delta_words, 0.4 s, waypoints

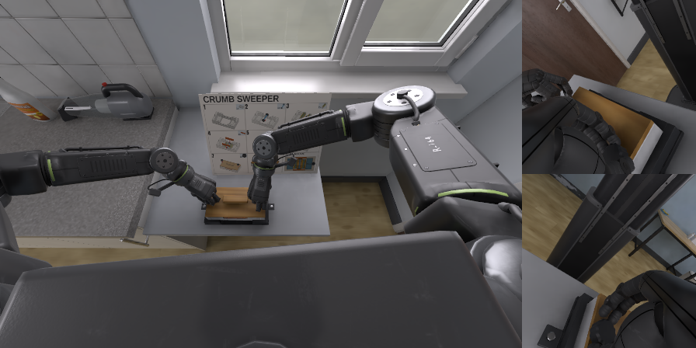R 9 577 206, 0 100 0, -24 0 -97, 28, tips 13 19 105, 20 59 105, 6 60 105, -8 34 55, -18 33 49. L -175 580 209, 0 100 0, -93 0 38, 14, tips 21 -26 103, 19 -53 105, 5 -53 104, -8 -34 49, -18 -33 45. Base. Head -5 62. Camera 651, 0 88 47, 100 0 0

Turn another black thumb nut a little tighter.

R right 0 close 1t500500500i500499500m500500500r500500500l500500500 L right 0 cw 20 close 14t487480492i499513495m500508497r500498497l500500499 B500500500
